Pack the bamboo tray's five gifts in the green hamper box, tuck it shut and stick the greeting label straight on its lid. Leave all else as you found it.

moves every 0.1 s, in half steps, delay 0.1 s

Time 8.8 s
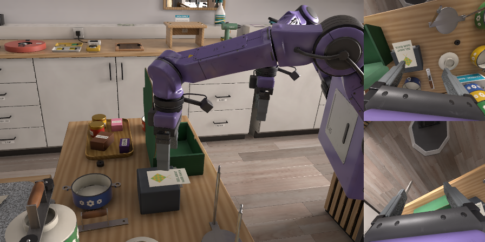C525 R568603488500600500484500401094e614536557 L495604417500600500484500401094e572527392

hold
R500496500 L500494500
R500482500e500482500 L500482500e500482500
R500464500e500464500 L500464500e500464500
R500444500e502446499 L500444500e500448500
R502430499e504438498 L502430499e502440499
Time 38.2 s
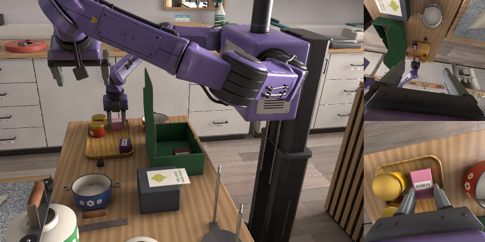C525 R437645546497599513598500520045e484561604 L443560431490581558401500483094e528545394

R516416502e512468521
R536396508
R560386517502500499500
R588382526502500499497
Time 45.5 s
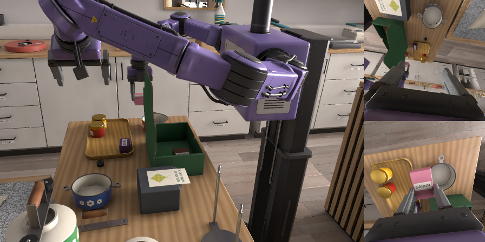C525 R464616550499600499597501524045e500552625 L444560431490581558401500483094e528544394

R646482415501506497500
R630496388e434462420
R614508366501504497500e410460382
R598518356e403466351
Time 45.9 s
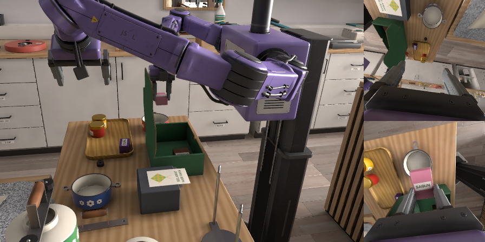C525 R486613538499600500598501522045e499547623 L444560431490581558401500483094e528545394

R584526353499502498500e411474334
R569530360e427486335
R554530380e447498357
R540528408e465506391
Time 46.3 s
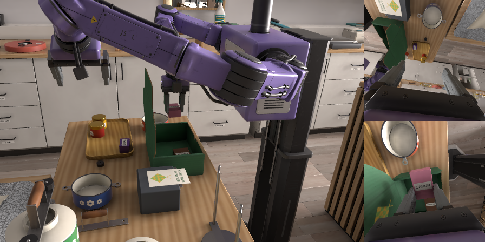C525 R497616519500600501598500521045e485542600 L443560431490581558401500483094e528544393

R525522438e480510426
R515514465
hold
R503504492
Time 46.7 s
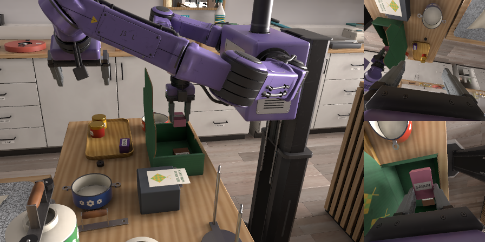C525 R502620507500600500598500520045e480543586 L444560431490581558401500483094e528544393

hold
hold
R500500500
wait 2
R501516502
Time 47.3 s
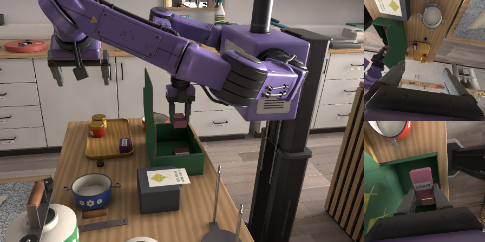C525 R502621507500600500598500520045e480544585 L444560431490581558401500483094e528544394

R501536502
R501560502e491536491
R499574503e490548491
R501582502e490554487
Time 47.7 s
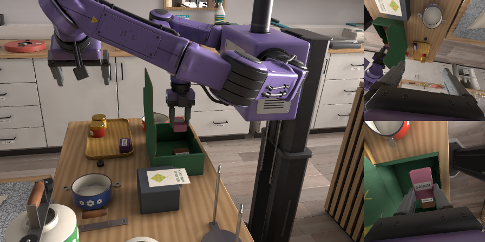C525 R502625507500600500598500520045e479546584 L444560431490581558401500483094e528544393

R501584502e491554489
R503580501e492550488
R501574502e495548489
R500560500e497540488
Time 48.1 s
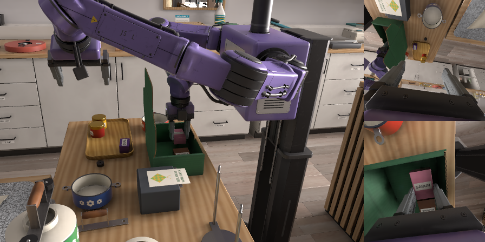C525 R502639507500600500598500520045e478554582 L444560431490581558401500483094e528544393

R500548500
R500530500
hold
hold
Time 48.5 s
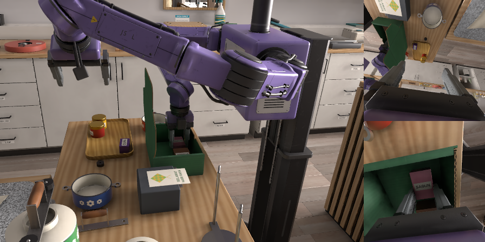C525 R502646507500600500598500520045e477559581 L443560431490581558401500483094e528544393

hold
hold
R500502500500500500508
hold
hold
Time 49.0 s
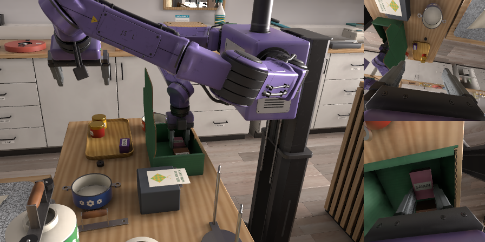C525 R502646507500600500598500520047e477559581 L444560431490581558401500483094e528544393

hold
R500496500
R500476500
R500452500
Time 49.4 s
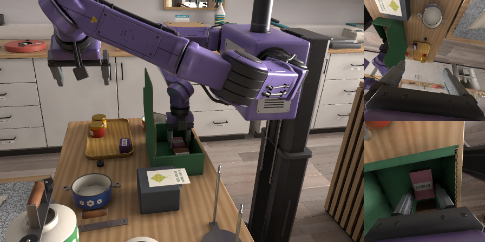C525 R502646507500600500598500520053e477560581 L444560431490581558401500483094e528544393

R500424500e505454511
R501404502e507442521
R502390510e513434525
R503376521e520424539
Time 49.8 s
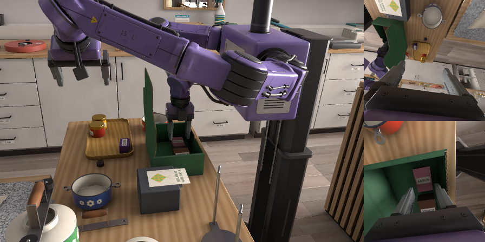C525 R502637507500600500598500520053e478554582 L444561431490581558401500483094e528544393

R498366540e530418563
R489356559e542422591
R474354575499502498500e555436614
R455354581497502499500e565448622
